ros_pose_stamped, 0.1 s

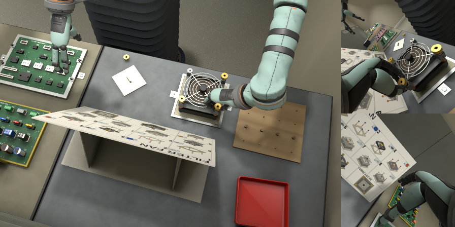R 462 16 245, 0 0 -100, 100 0 0, 81, tips 13 -10 103, 18 89 104, 3 90 105. L 444 406 101, -1 0 -100, 2 100 0, 12, tips 11 -26 104, 21 -51 105, 6 -51 105. Base. Camera 843 374 933, -38 -10 -92, -25 97 0
right_pose: {position: {x: 0.4620, y: 0.0159, z: 0.2445}, orientation: {x: -0.708, y: -0.706, z: 0.001, w: 0.000}}
right_gripper: {position: 0.0806}
right_thumb: {thumb_x: 0.0126, thumb_y: -0.0103, thumb_z: 0.1033}
right_index: {index_x: 0.0178, index_y: 0.0890, index_z: 0.1043}
right_middle: {middle_x: 0.0034, middle_y: 0.0896, middle_z: 0.1053}
left_pose: {position: {x: 0.4436, y: 0.4057, z: 0.1005}, orientation: {x: -0.011, y: -1.000, z: 0.000, w: 0.005}}
left_gripper: {position: 0.0124}
left_thumb: {thumb_x: 0.0111, thumb_y: -0.0257, thumb_z: 0.1042}
left_index: {index_x: 0.0206, index_y: -0.0506, index_z: 0.1054}
left_middle: {middle_x: 0.0059, middle_y: -0.0508, middle_z: 0.1049}
base: {forward: 0.0000, left: 0.0000, turn_left: 0.000}

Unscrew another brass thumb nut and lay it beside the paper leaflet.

right_pose: {position: {x: 0.4617, y: 0.0153, z: 0.2446}, orientation: {x: -0.708, y: -0.706, z: 0.001, w: 0.000}}
left_pose: {position: {x: 0.4421, y: 0.4060, z: 0.1007}, orientation: {x: 0.240, y: -0.971, z: 0.000, w: -0.001}}
left_gripper: {position: 0.0001}
left_thumb: {thumb_x: 0.0144, thumb_y: -0.0393, thumb_z: 0.1001}
left_index: {index_x: 0.0190, index_y: -0.0441, index_z: 0.1033}
left_middle: {middle_x: 0.0049, middle_y: -0.0457, middle_z: 0.1029}
